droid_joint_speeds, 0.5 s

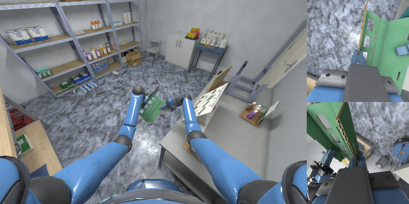R joints 2 37 57 55 -93 22, 652 -56 929, 2 82 -58, -34 -54 -77, 7. L joints -13 33 85 -1 -91 -22, 694 84 976, 45 -8 -89, -52 -83 -19, 2. Torso joints 676. Base. Camera 110 1 1601, 68 1 -74, 1 -100 0

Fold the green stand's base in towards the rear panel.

[0.01, 0.00, -0.01, 0.01, 0.00, -0.02, 0.61, 0.00, 0.01, 0.00, 0.00, -0.01, 0.01, 1.00, 0.000, 0.000, 0.000, 0.000]
